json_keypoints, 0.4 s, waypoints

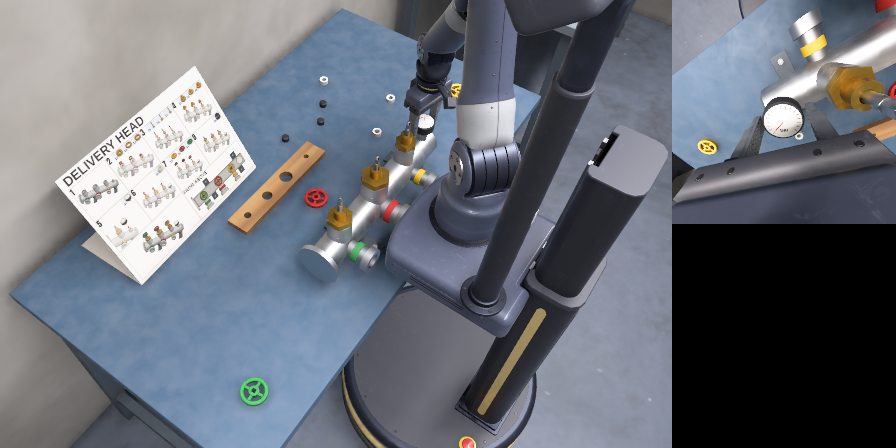R 287 -192 950, 0 0 -100, 20 98 0, 61. Base. Camera -166 812 2026, 33 -48 -81, -81 -59 2
{"arm": {"points": [287.7, -191.5, 1069.5, 279.3, -231.5, 949.7, 295.3, -152.3, 949.4]}, "base": [0.0, 0.0, 0.000]}

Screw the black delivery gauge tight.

{"arm": {"points": [287.8, -191.9, 1069.4, 310.0, -225.8, 949.4, 265.8, -158.1, 949.3]}, "base": [0.1, -0.1, 0.000]}
